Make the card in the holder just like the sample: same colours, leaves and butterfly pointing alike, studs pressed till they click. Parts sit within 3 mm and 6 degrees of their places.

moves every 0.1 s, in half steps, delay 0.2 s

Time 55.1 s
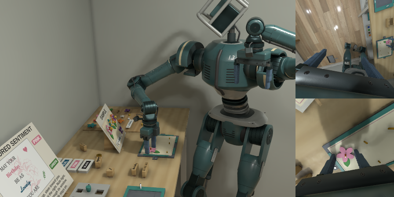C519 R498692621500600500546500589057e481633695 L594597559500600500423500564110e661571543

R489452549500480500500
R483464578500474500500
R480484595502474499500
R477494605502474499500
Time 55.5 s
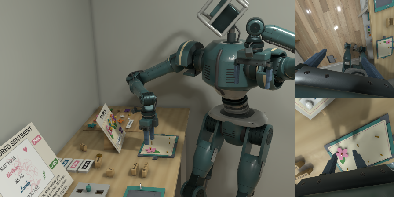C519 R497683627500600499540501592048e479628701 L594597559500600500423500564110e661571543

R477498605499472498500
R477500605499472498500
R474500604500472500500
R468498603500474500500
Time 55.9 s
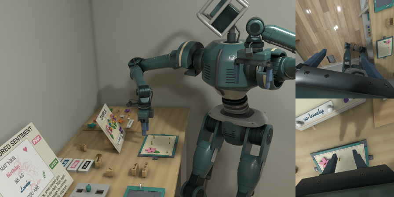C519 R492681648500600500520500598048e481613722 L594597559500600500423500564110e661571543

R463498601502474499500
R454498597502472499500
R446498591500472500500e541430532
R431498579500472500500
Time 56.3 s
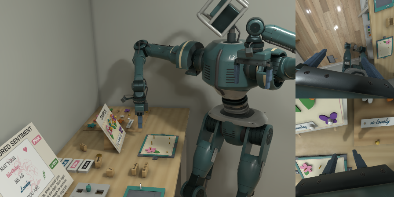C519 R484681672500600500497500600048e490592737 L594597559500600500423500564110e661571543

R417498566500472500500
R408502550500472500500
R406504536500472500500
R416512525500472500500
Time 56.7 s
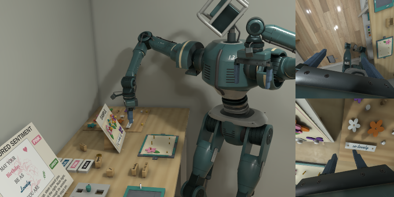C519 R469681688500600500477500597048e496581742 L594597559500600500423500564110e661571543

R431520520502472501500
R456528513502478501500
R481530506501488502500
R494520502501494502500
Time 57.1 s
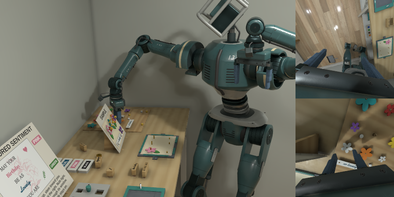C519 R452685693500600500458500591048e493585740 L594597559500600500423500564110e661571543

hold
R500500500500500500500
hold
hold
R501510502
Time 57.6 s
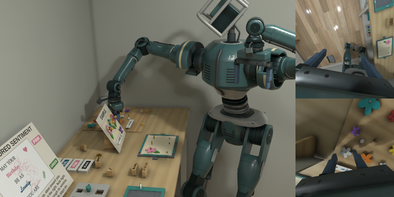C519 R451688693500600500455500589048e492588739 L594597559500600500423500564110e661571543

R501520504500498500500
R501520502
R500514500
hold
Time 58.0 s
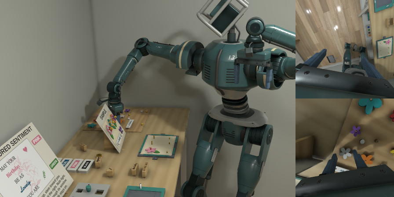C519 R451691694500600500454500589048e491589738 L594597559500600500423500564110e661571543

hold
R500500500500500500486
hold
hold
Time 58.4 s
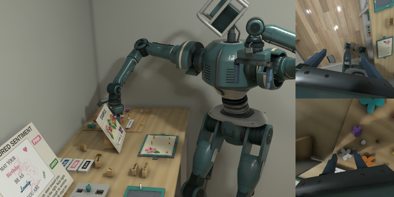C519 R451692693500600500454500589048e491590738 L594597559500600500423500564110e661571543

hold
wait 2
R500484500
R500466500500498500500
R507440494500490500500
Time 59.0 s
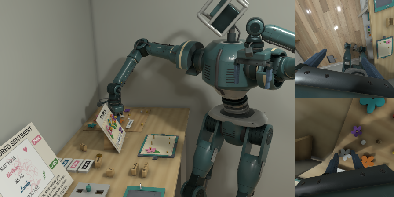C519 R451692693500600500454500589038e491590738 L594597559500600500423500564110e661571543

R516424483500482500500
R539432462500476500500
R562454440499474498500
R575478428499472498500
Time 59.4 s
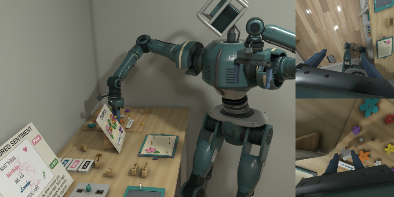C519 R452680692500600500448500585038e494584740 L594597559500600500423500564110e661571543

R577492423499472498500
R577500421499474498500
R574502418499474498500
R568504413502474499500
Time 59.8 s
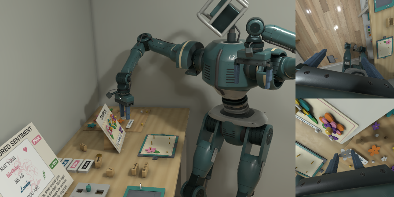C519 R467674678500600500432500573038e494584740 L594597559500600500423500564110e661571543

R563502409502474499500
R559502403499472498500
R554502401499472498500e460592422
R548502400500474500500e465584408
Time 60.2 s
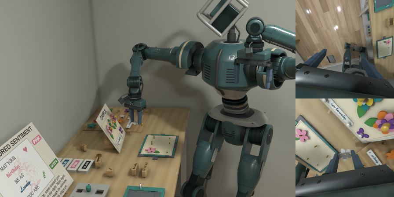C519 R482674660500600501419499559038e486598733 L594597559500600500423500564110e661571543

R541502398500474500500e473582395
R538510401500474500500
R535518406500472500500
R530534424500472500500
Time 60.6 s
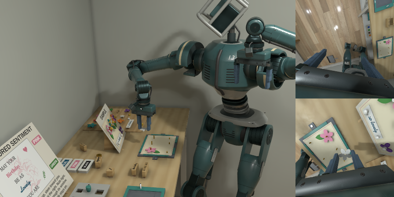C519 R492674639500600500409500542038e479618714 L594597559500600500423500564110e661571543

R520546448500474500500
R511550474498482501500
R502542493498490501500
R500524500500494500500
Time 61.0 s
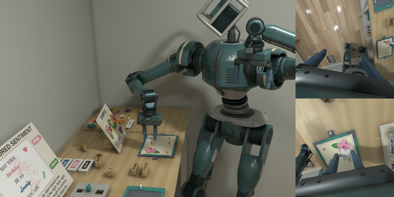C519 R498680623500600501403500523038e479629696 L594597559500600500423500564110e661571543

R498508501500498500500
R500500500
hold
hold
